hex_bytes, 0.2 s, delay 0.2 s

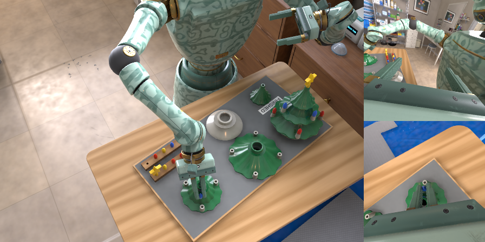R 4 1036 439, 12 81 -57, -98 -1 -22, 12. L 272 807 914, -99 16 -7, -7 -3 100, 110. Base. Camera 1115, -4 82 57, 100 5 0

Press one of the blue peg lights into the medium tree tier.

819802828800800800FFB800800800800800800000800800800
